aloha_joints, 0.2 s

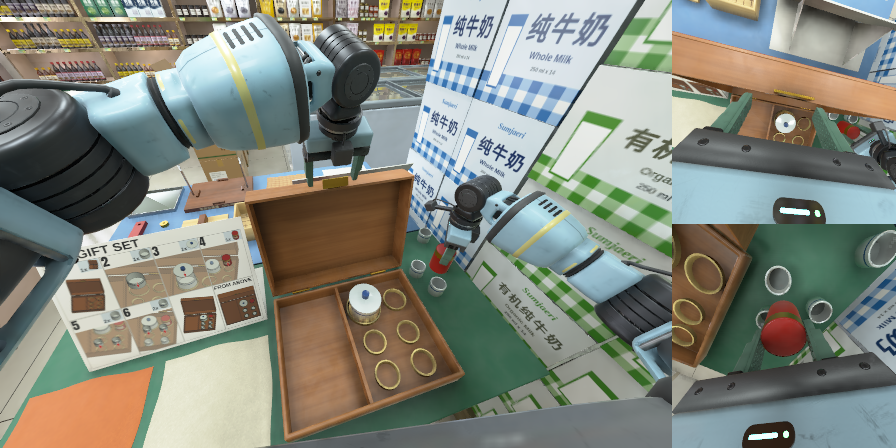R joints 76 46 -53 81 66 -96 -33, 550 -364 136, 1 1 -100, 86 -52 1, 53. L joints 126 -1 -88 65 85 -93 75, 576 -43 389, 33 6 -94, 17 -99 0, 85. Torso joints 459. Base. Head -6 42. Camera 163 -9 631, 74 -7 -67, -10 -100 0
[2.195, -0.020, -1.544, 1.135, 1.485, -1.623, 1.317, 0.77, 1.321, 0.807, -0.925, 1.422, 1.143, -1.667, -0.568, 0.48, 0.459, 0.000, 0.000, 0.000, -0.099, 0.740]

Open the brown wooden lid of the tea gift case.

[2.172, 0.101, -1.546, 1.341, 1.502, -1.629, 1.403, 0.77, 1.290, 0.781, -0.928, 1.566, 1.133, -1.710, -0.400, 0.43, 0.458, 0.000, 0.000, 0.000, -0.099, 0.740]
